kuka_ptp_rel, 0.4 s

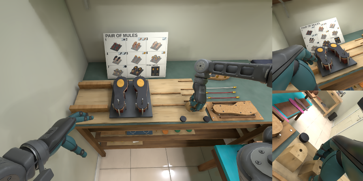R joints 56 105 -82 97 125 -90 -155, 248 -558 923, 15 14 -98, -71 71 -1, 36, tips 15 20 124, 24 71 125, 7 71 125, -10 41 64. L joints 36 7 -28 120 50 -93 20, 437 -51 1107, -14 -39 -91, -70 69 -18, 96, tips 15 12 123, 21 -106 124, 4 -106 125, -13 -107 122. Torso joints 361. Head -46 50. Camera 213 -56 1521, 44 -46 -77, -72 -69 0

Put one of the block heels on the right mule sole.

R: PTP_REL {A1 1.44, A2 1.25, A3 4.31, A4 2.47, A5 0.83, A6 -3.92, A7 4.21}
R: GRIP(21.2)
R: SET_thumb({thumb_x -0.8, thumb_y 1.1, thumb_z -0.9})
R: SET_index({index_x -0.2, index_y -1.0, index_z -1.2})
R: SET_middle({middle_x -0.9, middle_y -2.6, middle_z -0.9})
R: SET_ring({ring_x 0.0, ring_y 0.1, ring_z -4.4})
L: PTP_REL {A1 0.04, A2 0.00, A3 0.02, A4 -0.05, A5 0.02, A6 0.00, A7 -0.04}
